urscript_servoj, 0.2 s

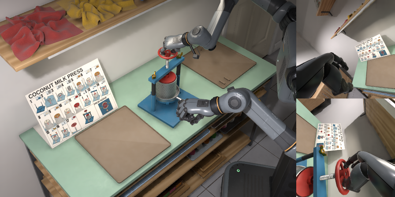R joints 101 56 -108 114 40 -72 77, 636 -114 1133, 27 -45 -85, 96 22 18, 10, tips 11 29 122, 25 67 124, 6 45 63, -14 43 56. L joints -25 71 39 137 61 -62 33, 485 400 1233, 34 0 -94, -94 0 -34, 24, tips 17 -18 124, 26 -74 125, 6 -44 75, -13 -40 66. Torso joints 754. Base. Camera 430 1316 2236, 15 -70 -70, -98 -21 0
servoj([1.7637, 0.9720, -1.8767, 1.9895, 0.6922, -1.2557, 1.3481]) # right
rq_move(227) # right
set_thumb([0.011, 0.029, 0.122]) # right
set_index([0.025, 0.067, 0.124]) # right
set_middle([0.006, 0.045, 0.063]) # right
set_ring([-0.014, 0.043, 0.056]) # right
servoj([-0.4293, 1.2469, 0.6769, 2.3979, 1.0620, -1.0743, 0.5692]) # left
rq_move(191) # left
set_thumb([0.017, -0.018, 0.124]) # left
set_index([0.026, -0.074, 0.125]) # left
set_middle([0.006, -0.044, 0.075]) # left
set_ring([-0.013, -0.040, 0.066]) # left
set_torso([0.754])
set_base([0.000, 0.000, 0.0000])

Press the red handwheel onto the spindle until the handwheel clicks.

servoj([1.7547, 0.9582, -1.9094, 1.9636, 0.6885, -1.2183, 1.3540]) # right
rq_move(254) # right
set_thumb([0.021, 0.064, 0.107]) # right
set_index([0.022, 0.031, 0.107]) # right
set_ring([-0.013, 0.043, 0.056]) # right
servoj([-0.4288, 1.2476, 0.6779, 2.3977, 1.0631, -1.0752, 0.5692]) # left
rq_move(190) # left
set_index([0.025, -0.073, 0.125]) # left
set_torso([0.752])
set_base([0.000, 0.000, 0.0002])
